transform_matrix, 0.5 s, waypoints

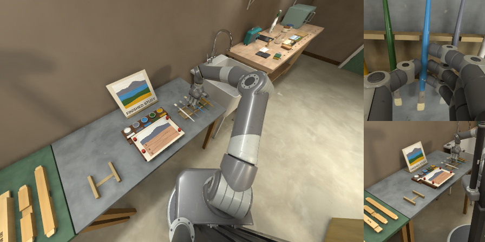R 706 66 56, -5 6 -100, -67 74 8, 5, tips 0 -16 174, 30 13 177, 0 13 178, -30 12 178. Base. Camera 13 158 779, 58 1 -81, 2 -100 0
matrix: -0.740 -0.671 -0.053 0.706 -0.673 0.737 0.057 0.066 0.001 0.078 -0.997 0.056; gripper: 0.005; thumb: 0.000 -0.016 0.174; index: 0.030 0.013 0.177; middle: 0.000 0.013 0.178; ring: -0.030 0.012 0.178
base: 0.000 0.000 0.000

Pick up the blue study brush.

matrix: -0.796 -0.531 -0.292 0.654 -0.586 0.796 0.152 0.143 0.152 0.292 -0.944 0.113; gripper: 0.000; thumb: 0.000 0.023 0.150; index: 0.030 -0.009 0.167; middle: 0.000 -0.009 0.167; ring: -0.030 -0.011 0.167
